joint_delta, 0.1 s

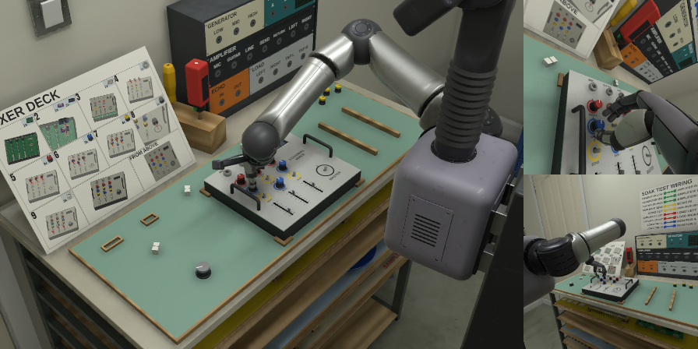R joints 107 24 64 110 -107 -95 137, 468 -60 82, -1 -2 -100, 61 -79 1, 22, tips 13 23 104, 20 57 105, 5 58 106, -9 36 49. Torso joints 729. Base. Camera -123 820 970, 42 -65 -64, -84 -54 0

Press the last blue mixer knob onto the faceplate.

R533551492564451566401503t499498500i500501500m500501500r500499505 B500500500
